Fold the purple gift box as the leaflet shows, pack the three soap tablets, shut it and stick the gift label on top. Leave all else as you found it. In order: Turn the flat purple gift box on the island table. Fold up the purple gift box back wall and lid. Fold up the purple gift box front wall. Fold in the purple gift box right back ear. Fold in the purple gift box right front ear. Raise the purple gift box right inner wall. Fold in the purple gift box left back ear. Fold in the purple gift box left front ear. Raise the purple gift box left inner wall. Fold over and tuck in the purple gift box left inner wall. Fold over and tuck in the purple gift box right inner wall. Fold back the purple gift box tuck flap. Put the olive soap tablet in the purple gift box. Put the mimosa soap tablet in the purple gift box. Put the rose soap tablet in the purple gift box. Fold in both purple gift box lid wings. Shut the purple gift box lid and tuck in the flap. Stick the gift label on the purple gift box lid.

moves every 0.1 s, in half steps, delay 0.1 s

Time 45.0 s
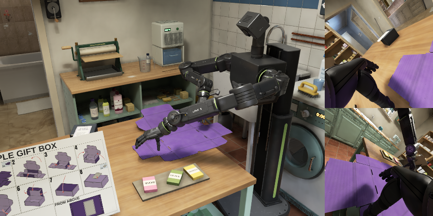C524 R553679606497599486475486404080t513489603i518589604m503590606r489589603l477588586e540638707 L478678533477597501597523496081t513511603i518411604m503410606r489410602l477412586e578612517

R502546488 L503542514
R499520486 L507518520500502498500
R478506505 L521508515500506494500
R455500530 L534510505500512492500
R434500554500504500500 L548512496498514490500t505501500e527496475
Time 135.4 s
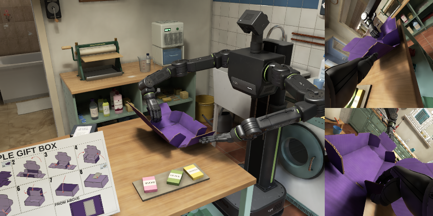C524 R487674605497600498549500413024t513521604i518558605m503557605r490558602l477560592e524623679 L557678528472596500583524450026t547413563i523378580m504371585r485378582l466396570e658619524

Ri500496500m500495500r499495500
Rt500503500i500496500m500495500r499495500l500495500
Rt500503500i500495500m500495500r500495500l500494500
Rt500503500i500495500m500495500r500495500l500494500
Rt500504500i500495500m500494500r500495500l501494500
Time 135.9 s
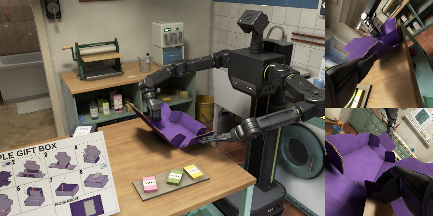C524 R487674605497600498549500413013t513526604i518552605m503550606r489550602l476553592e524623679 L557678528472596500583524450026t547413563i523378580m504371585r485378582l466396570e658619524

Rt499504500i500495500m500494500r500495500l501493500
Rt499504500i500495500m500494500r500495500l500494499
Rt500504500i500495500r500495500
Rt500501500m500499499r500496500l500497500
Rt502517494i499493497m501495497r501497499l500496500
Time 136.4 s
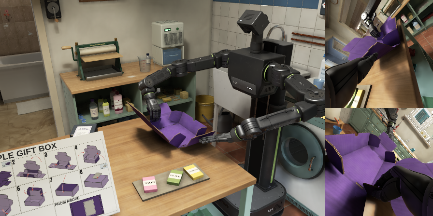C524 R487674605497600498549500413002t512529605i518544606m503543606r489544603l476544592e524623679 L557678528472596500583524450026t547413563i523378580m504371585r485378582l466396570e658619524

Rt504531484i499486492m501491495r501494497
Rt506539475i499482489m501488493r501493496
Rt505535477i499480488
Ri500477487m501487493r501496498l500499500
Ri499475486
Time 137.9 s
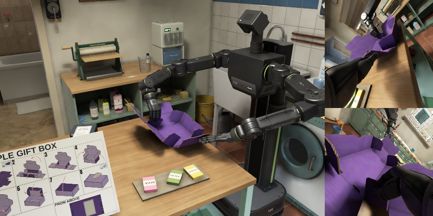C524 R487674604497600498549500413000t515535603i517545605m504542605r490540601l476540591e524622678 L557678528472596500583524450026t547413563i523378580m504371585r485378582l466396570e658619524

hold
R508500502500500502500
R514504507498500506500
R520506513496500508500
R523508517494500510500
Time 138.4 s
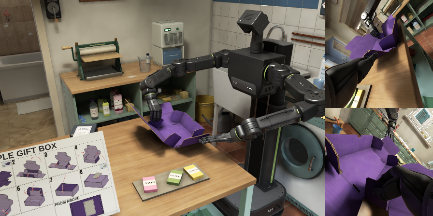C524 R489674604494600498549501413000t515535603i518545605m504542605r490539601l476540591e524622681 L557678528472596500583524450026t547413563i523378580m504371585r485378582l466396570e658619524

R527510517494500512500
R527512517494500512500
R527516517494500512500
R527516519494500510500t500532480r500499500
R523516517494500508500 L496488510
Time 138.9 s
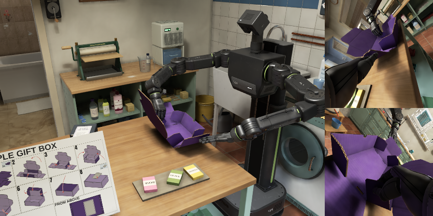C524 R493675606487599493549501413000t515535603i518545605m504541605r490539601l476540591e523622690 L558678528472596500583524450026t547413563i523378580m504371585r485378582l466396570e658619524

L489472524498500498500
L483456537496500498500
L476448543494500498500i500501501
L474450549
L470458555500500500500
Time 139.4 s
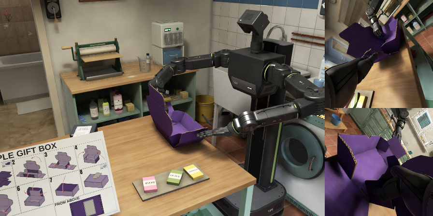C524 R495676608483598491549500413000t515535603i518545605m504541604r490539601l476540591e523623695 L555672533473596498584522450025t547413563i523379581m504371585r485378582l466396570e657617523

Rt500532479i498475484m500489494r501498499 L468466561504500502500
L468476563508500504500i499500500e466486497
L468484561510500506500
L470494559514500507500
R504508504500500500500 L476500549512500506500
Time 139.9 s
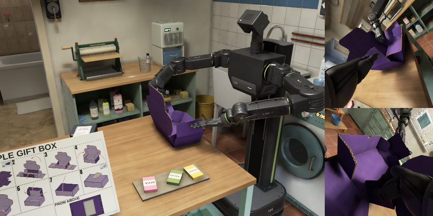C524 R495676608483598491549500413000t514535603i517545605m503541604r490539601l476540591e523623695 L549667544472596501583525451025t547413563i522380582m504371585r485378582l466396570e652614523

R508512506498500504500 L485502533i501500499
R514518511498500506500
R516522513496500508500t499532480i498474484r500499500
R516524511 Li502499499
R510524508
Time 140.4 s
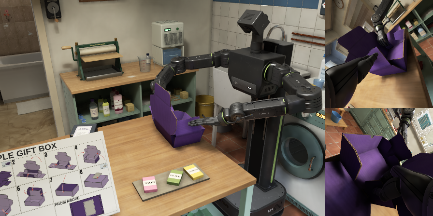C524 R497678608479597489549500413000t514535603i517545605m503541604r490539601l476540591e523623698 L546667550469595506583530452024t547413563i522380582m504371585r485378582l466396570e649614523

R506522506500500500500
R502520504
R500520504 Li501500500
hold
hold
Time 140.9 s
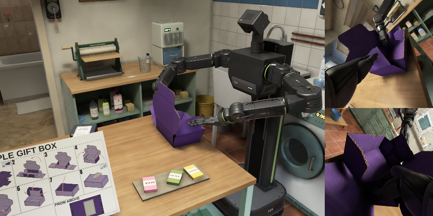C524 R498680609478597488549500413000t514535603i517545605m503541604r490539602l476540591e524624700 L546667550469595506583530452025t547413563i523380581m504371585r485378582l466396570e648614523

Li501501501
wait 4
L498500504
Rt498532480i498474483m501490495r500498499 Li500501501
hold
hold
Li500499500
Lt509506503i500503504m500502502
Lt519527517i498510511m500511510r501505505l501501501
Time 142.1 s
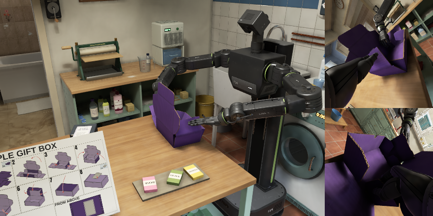C524 R498680609478597488549500413000t514535603i517545605m503541604r490539601l476540591e524624700 L546667550469595506582530452024t547413563i522380582m504371585r485378582l466396570e648614523

Lt512553532i497524519m500522516r502514512l503506507
Lt483572538i497525518m500529515r503520514l506510511
Rt497531481i498473483 Lt451573525i497520511m500525510r503521513l508511511
Lt454548510m500516504r502515508l507511509
Lt471526499m500509502r501512505l504507505
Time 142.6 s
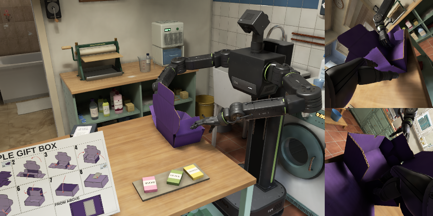C524 R498680609478597488549500413000t514535603i517545605m503541605r490539601l476540591e524624700 L546667550469595506583530452068t543485604i518407602m504402604r488398597l472405580e648614523

Li500501501r501507502
Lt496504499m500502500
hold
L498500502500502500500t499499501i500502501m500502500r500502500l500501501
L486502501504512500500t499494501i500505501m500505500r500506500l500503502
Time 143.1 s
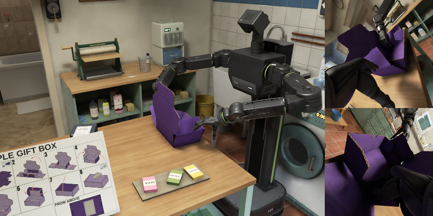C524 R498680609478597488549500413000t514535603i517545605m503541605r490539601l476540591e524624700 L546667550469595506583530452081t513511603i517412604m504411605r490410602l476412586e648614523

L470502503510526502500t500496501
L456504506516538505500t500495501i500502500m499500500r500504500l501503502
L448504510518546507500t500487502i500504501m500502500
L446504510520548509500t500498500i500501500m500501500
L446504512520546509500t500493501i500504501m500503500
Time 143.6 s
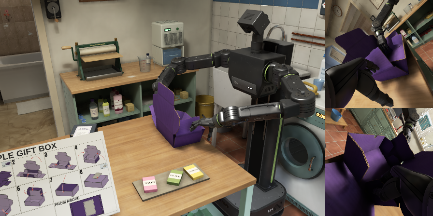C524 R498680609478597488549500413000t514535603i517545605m503541605r490539601l476540591e524624700 L541668551470594517573534441074t513502605i517417606m503414605r490416602l477416588e641621524

L455504516512536504500t500506499i501496499
L467500521500524502500m500501500
L479498523490514498500t500505499i500492498
L485496523486508497500i500493498
L487500524484506495500i500493498
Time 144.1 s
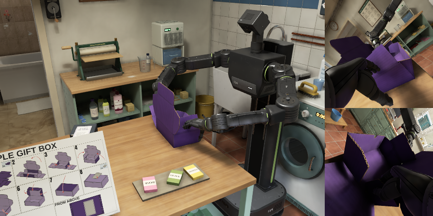C524 R498680609478597488549500413000t514535603i517545605m503541604r490539601l476540591e524624700 L533668554473592529556540428072t513504605i518421606m503417605r490417602l477416588e628627528

L489504522484506495500i500493498
L489508522482506495500e476480505
L489510522482506495500i501494499
L489516522482506493500
L489516518484506491500
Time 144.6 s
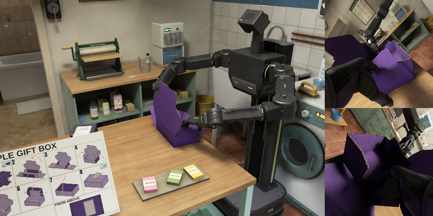C524 R498680609478597488549500413000t514534603i517545605m503541604r490538601l476540591e524624700 L531668557476595522554532422075t513504604i517416605m503417605r490417602l477416588e625624528

L487520516486510487500
L487522514489516484500i501500500
L490524512491514484500i501501500m501497501
Li501502500m501496502
L494526510i501502500m501494502
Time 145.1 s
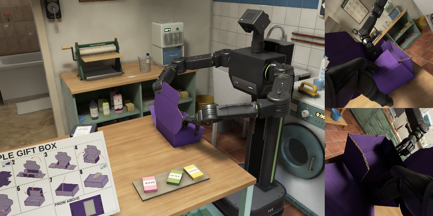C524 R498680609478597488549500413000t513534603i517544605m503541604r490538601l476540591e524624699 L529668558482597518549524416075t513504604i517413604m503421603r490417602l477416588e618622531

Li501503501
L498526508492502492500m501492503
Li501503501m501490503
Li501504501m501489503
Lm502488502
L498528508i501504501m502487502
Rt497520490i499482490m501494497r500499500 Lm502485502
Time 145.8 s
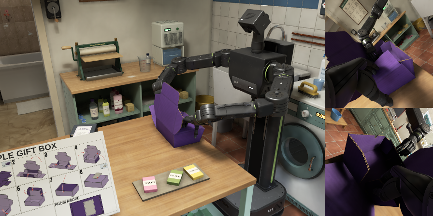C524 R498680609478597488549500413000t513534603i517544605m503541605r490539601l476540591e524624699 L529668559483597518549524416073t513504604i518415605m503422604r490417602l477416588e618622531

Rt499504499i500497499m500499500r500499500 Li501505502m502484502
Rt500499500i500501500m500501500r500501500l500501500 Lm502483502
Rt500499500i500502500m500502500r500502500l500502500 Li501506501
Rt500499500i500502500m500502500r500503500l500503500 Lm501483501
Rt500499499i500502500m500503500r500503500l500503500
Rt500494500i500507500m500511500r500507500l500508500 Li499506501m500498500
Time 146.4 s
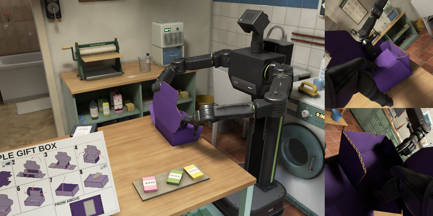C524 R497682609479597488549500413003t513530604i517548605m503543605r490541602l476542591e524625699 L528669559484597518548524416080t513504604i519415605m505408605r490417602l477416588e617622531

Rt500488500i500513499m500513500r500517501l499516501 Lm499501501
Rt499488501i500510500m500512501r500513500l500513501 Lm499504501
Rt499493500r500509500l501511500 Li500508502m499506502
Rt499499500i500501500m501503500r500505500 Li500509502m500508502
Rt500501500 Lm500509502
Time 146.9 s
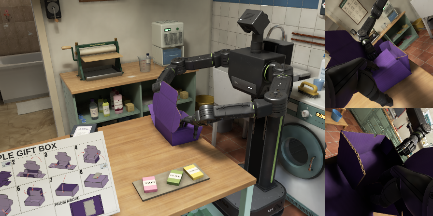C524 R498682609479597488549500413028t513518604i517559605m503558605r490556602l477559592e524625699 L529669560484597518548524416080t513504604i518415605m504407605r490417602l477416588e617622531

Lm500511501
Rl500501500 Li500509502m500512501
Lm500514501
Lm500513501
R500500500 Lm500513501
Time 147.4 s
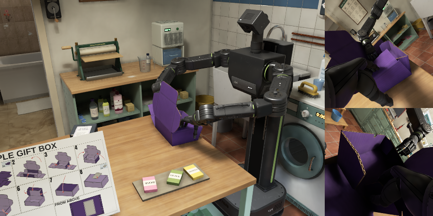C524 R498682609479597488549500413028t513518604i517559605m504558605r490559602l477561592e524625699 L529669560484597518548524416077t513504604i517417606m503413605r490417602l477416588e617622531

R500496500 Lm500513501
R500492500 Lm500513501
R500488500
R500474500 Lm501512501
R500440498 Li501508501m501512501
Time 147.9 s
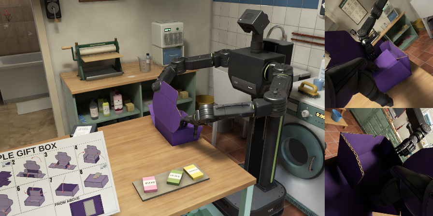C524 R498680610479597488549500413028t513518604i517559605m504558605r490559602l477561592e524624699 L528668560484597518548524415075t513504604i517417606m503415605r490417602l477416588e617622531

R502404498498504500500e496456510 Lm501513501
R508380500492510498500e497442524
R518382501482520491500
R534408503470536487500 Li500507501
R546440506459550480500t500501500
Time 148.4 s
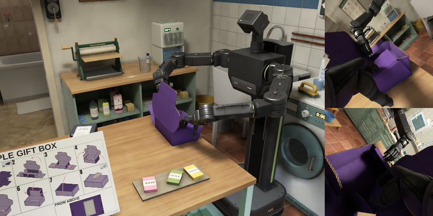C524 R500660609480596483540492409028t513518604i517559605m504558605r490559602l477561592e524615706 L528668560484597518548524416075t513504604i518418605m503416605r490417602l477416588e617623531

R556468506451558478500 Lm501513501
R558484506447560478500t500501500
R562492504447556478500 Li500506501
R566494502449554476500e530566563 Lm501513501
R568494501447552476500e538618553
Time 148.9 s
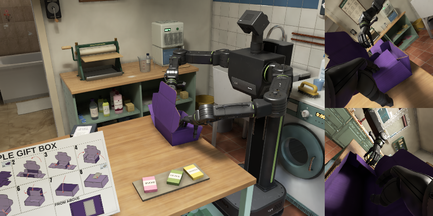C524 R509656610481590462504462408027t513519604i517559605m504558605r490559602l477561592e527615719 L528668560484597518548524416075t513504604i518418605m503416605r490417602l477416588e617623531

R570498501449558476500e547652536
R584510491459566480500e544662498
R605524480473574481500 Li501505501m501514501
R623534469485578481500
R625536465491574482500
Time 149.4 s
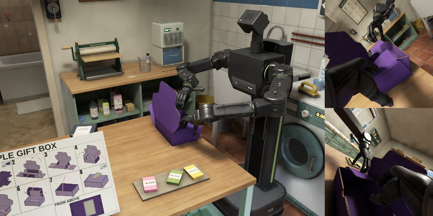C524 R527658608474582448463442427027t513519604i517559605m504558605r490559602l477561592e535641723 L528668560484597518548524416074t513504604i518418605m503416605r490417602l477416588e617622531

R601528474495558486500e563644374
R567520484498538490500e577622411 Li500504501
Re566584450
hold
hold
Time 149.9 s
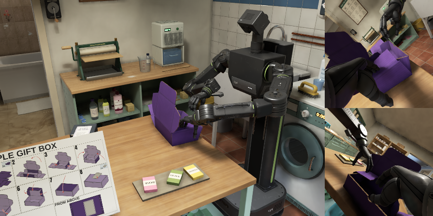C524 R542662604466582454439444445027t513519604i517559605m504558605r490559602l477561592e546667703 L528668560484597518548524416075t513504604i518418606m503416605r490417602l477416588e617622531

Lm501515501
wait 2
Li501503500
R500502500
R498504498
hold
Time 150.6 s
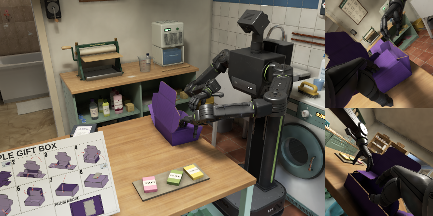C524 R542662604465583455438444445027t513519604i517559605m504558605r490559602l477561592e548670702 L528668560484597518548524416075t513504604i518418605m503416605r490417602l477416588e617622531

hold
Lm501515502
Li500502501m501516502
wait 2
Rt503502500i501503501m500501500
Rt523513498i501518501m499511503r500505501l500501500 Lm501516501
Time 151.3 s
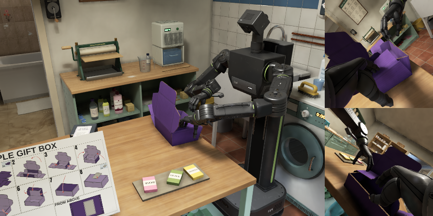C524 R542663604466583455438444445027t513519604i517559605m504558605r490559602l477561592e548670702 L528668560484597518548524416075t513504604i518418606m503416605r490417602l477416588e617622531

Rt540530488i503541492m499533502r499520502l498507500
Rt539544474i504549483m500557489r497539497l493523495 Li500501500
Rt517551464i503538480m501554480r497547486l491531488
Rt496541468i502521484m501535480r497540479l493530483 Lm501517501
Rt487524481i501509491l497517488
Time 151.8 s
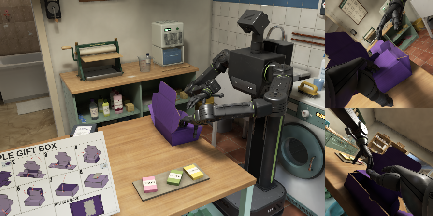C524 R542663604466583455438444445037t560563581i521611591m503613599r487597600l471582588e548670702 L528668560484597518548524416075t513504604i518418605m503416605r490417602l477416588e617622531

Rt492508494i500501499m500503497r499509492
Rt497496504i495483513m499481513r500495504l500500499
Rt496483510i491455523m499441516r502463517l501482510 Li500500501
Rt487471510i494435517m501417488r504427503l507452508
Rt477463502i498442506m502434464r505427470l513438483
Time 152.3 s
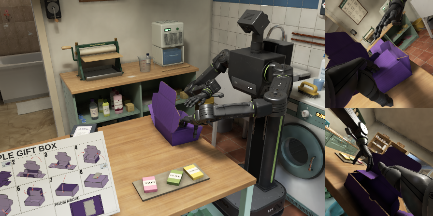C524 R542663604465583455438444445000t546575572i515588604m503586605r487595598l469588583e548670702 L528668560484597518548524416075t513504604i518418606m503416605r490417602l477416588e617622531

Rt476468495m502469463r505454458l510455466 Li500500499
Rt484480495l508483468
Rt491490498i500494498m501498494l503498485
Rt497497499m500500496r500500495 Li500500499
Rt499499499i500499500 Lm501517501
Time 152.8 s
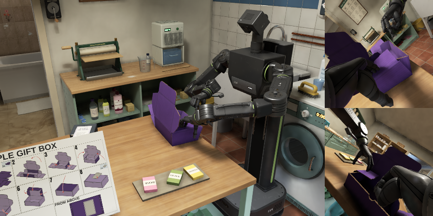C524 R542663604466583455438444445000t520539569i514542605m505536566r492533559l481533552e548670702 L528668560484597518548524416075t513504604i518417605m503416605r490417602l477416588e617622531

R500514494t498499498i500499500
R503538486i500500501r500500499 Li500499500
R505562476
R505574470 Li500500501m501518501
R495566470
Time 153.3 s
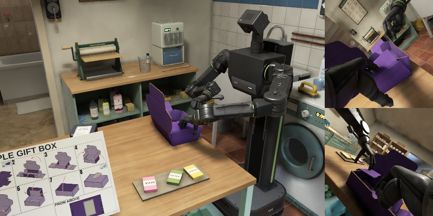C524 R542667602465583455438444445000t518537567i515540604m505537563r492534556l482532551e550671702 L528668560484597518548524416075t513504604i518417605m503416605r490417602l477416588e617622531

R479546473e502504492
R471524477e490494492 L504522496
R471508483 L504520494
R476500489 L506518492
R480498491i500501501 L506516490
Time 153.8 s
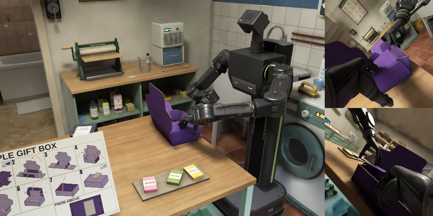C524 R539676597466583455438444445000t517537567i515538604m505537563r492534556l482532551e551673701 L528668560484597518548524416075t513504604i518417606m503416605r490417602l477416588e617622531

R482498491i500502501 L506512490
R484496493i499502501 L506510490
R484494493 L508508490
R484496493i499503501 L508506488m501515500
R486498493 L506508492
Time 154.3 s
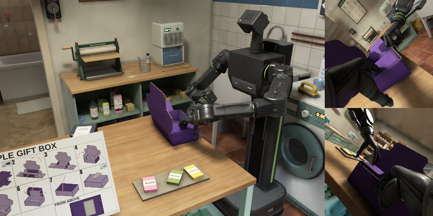C524 R535675596466583455438444445000t517537567i515539604m505537563r492534556l482532551e549672700 L529668559485597517548522415074t513504604i518417606m503419606r490417602l477416588e617622531

L504514498m501512500
L502518502m501509501
Ri499503501 L502522506m501507501
L502524504m501506501
Lm502506501
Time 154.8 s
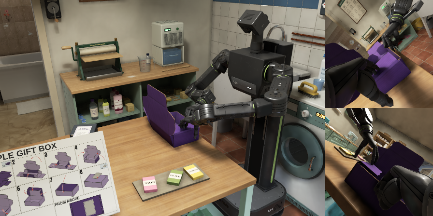C524 R534675595466583455438444445000t517537567i515539604m505537563r492534556l482532551e549671700 L529668559485597517548522415072t513504604i518417606m503422606r490417602l477416588e617622531

R500500500i499504501 Lm502505501
Lm502505501
hold
Ri499504501 Lm502505502
Ri499505501 Lm502504502
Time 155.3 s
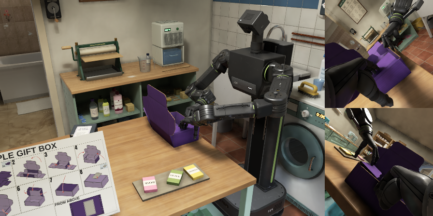C524 R534675595466583455438444445000t517537567i515540604m505537563r492534556l482532551e549671700 L529669559484597517548523415073t513504604i518417606m503420605r490417602l477416588e617623531

hold
Lm502504502
R500498502i499506502 Lm502503502
hold
Lm502503502
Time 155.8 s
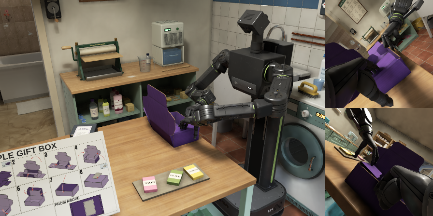C524 R534675595466583455438444445000t517537567i514540605m505537563r492534556l482532551e549671700 L529669559484597517548523416074t513504604i518417606m503419605r490417602l477416588e617623531

Ri499505501 Lm502503502
Lm502502502
hold
hold
Ri499506502
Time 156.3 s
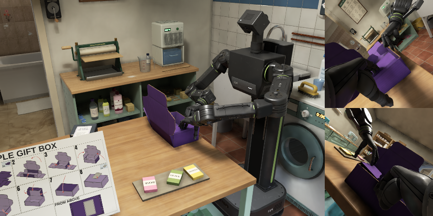C524 R534675595466583455438444445000t517537567i514540605m505537563r492534556l482532551e549671700 L529669559484597517548523416075t513504604i518417606m503418605r490417602l477416588e617623531

L502516504t500497500i500502499m501504501r500503500
L495514518494498494500t500494500i500505500m500505500r500506500l500503501e486490505
Ri499505501 L487512532492494492500i500505500
L478512545490492488500t500495500i500506500m500506501r500506500l500501501
L474512551490492488500t500495500i500505500m500506502r500506500l500502501
L472520549490496488500t500495500i500505500m500506502r500506500l500507503
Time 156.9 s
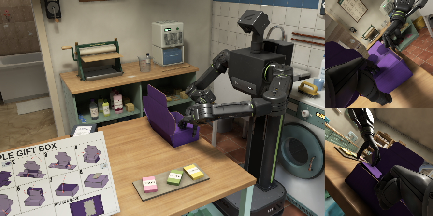C524 R534675595465583455438444445000t517537567i514540605m505537563r492534556l482532551e549671700 L527669562486598516551521416063t513498604i518422605m503423604r490423602l477419589e616621532

Ri499506502 L472528541490502490500t500495500i500506500m500505501r500505500l500506502
L479534529488506490500t500495500i500506500m500504501r500505500
L483540519488508490500t500496500i500506500m500503503r500505500l500506501
Ri499505501 L490544510488508490500t500496500i500505500m500500504r500505500l500506500
Ri499504501 L492550504488510488500t499500500i500505500m500499505r500505500l500506500
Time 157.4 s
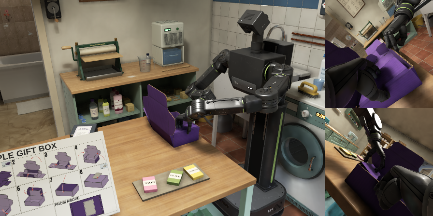C524 R534675595465582455438444445000t517537567i514542605m505537563r492534556l482532551e549671700 L522670569491599511551514415042t513492605i518432605m504441600r490432602l477428592e607620537

L494556500488508488500t499500500i500505501m500498506r500505500l500504500
L496562496488506488500m500498506r500505500l500506500
Ri500502500 L500568492489502486500t499499500i500504501r500505500
Ri500499500 L494506496500500500500m500497506r500505500l500505500
Ri500498499 Lr500505500l500505500
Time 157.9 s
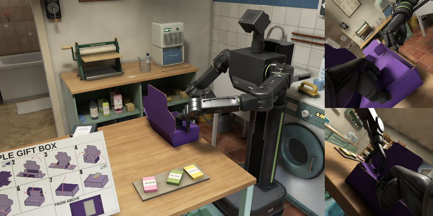C524 R535674596465582455438444445000t517537567i514543605m505537563r492534556l482532551e549671700 L521671570494599510547511413042t514496604i517436604m504446599r490439602l477436592e604620539

Ri500498500 L494506496r500505500l500505500
Lt499497500i500504500m499497505r500505500l500505500
Li500505500m499498505r500505500l500505500
Lt499495500i500489500m499479504r500487501l500485500
L504510496t498500500i500482500m499469503r500479501l500479499
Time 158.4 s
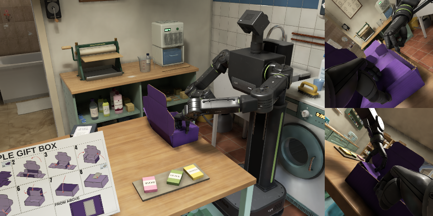C524 R534675595465583455438444445000t517537567i515539604m505537563r492534556l482532551e549671700 L521670570493599511547513413040t514497604i517441605m504448602r490447602l477443592e605621538

L508510496498496496500t498507501i500478500m499464503r500473500l499480498
L512504496t499515499i500484500m500466496r500480499l500484494
L514498497498496498500t500513498i500489499m500476495r500483499l501489495
L514496497t501507498i500491497m501496500l501493496
L512498494498496500500i501493497m500508503
